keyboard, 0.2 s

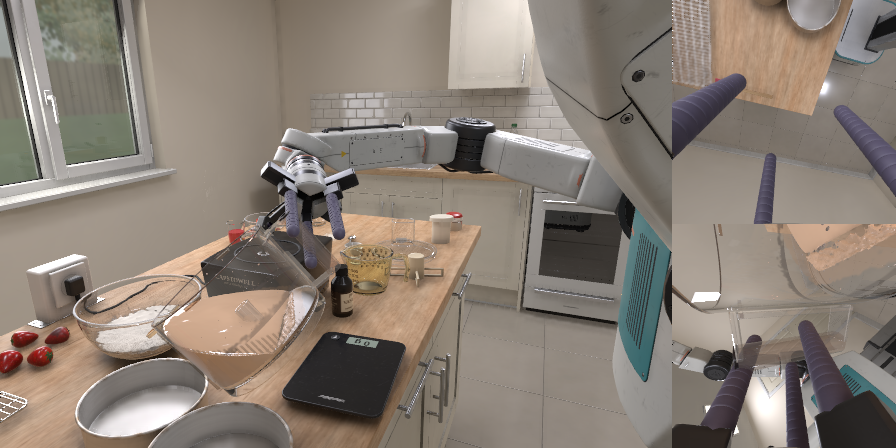R -33 182 557, 11 35 -93, -18 93 33, 52. L -317 52 193, 3 99 16, 100 -4 3, 116. Camera 1388, -1 27 96, 100 2 0

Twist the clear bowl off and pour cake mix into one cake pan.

R> x5
